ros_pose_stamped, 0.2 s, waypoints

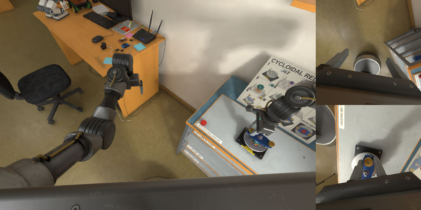R 387 -489 104, 0 0 -100, 92 -38 0, 32. L 621 121 148, 0 0 -100, 0 -100 0, 110. Base. Camera 121 -4 768, 55 -3 -83, -5 -100 0
right_pose: {position: {x: 0.3869, y: -0.4893, z: 0.1035}, orientation: {x: -0.831, y: -0.556, z: -0.003, w: 0.001}}
right_gripper: {position: 0.0315}
left_pose: {position: {x: 0.6213, y: 0.1209, z: 0.1482}, orientation: {x: -1.000, y: 0.000, z: 0.000, w: 0.000}}
left_gripper: {position: 0.1100}
base: {forward: 0.0000, left: 0.0000, turn_left: 0.000}

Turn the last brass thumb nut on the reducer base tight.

right_pose: {position: {x: 0.3873, y: -0.4892, z: 0.1033}, orientation: {x: -0.655, y: -0.755, z: -0.002, w: 0.002}}
left_pose: {position: {x: 0.6214, y: 0.1210, z: 0.1482}, orientation: {x: -1.000, y: 0.000, z: 0.000, w: 0.000}}
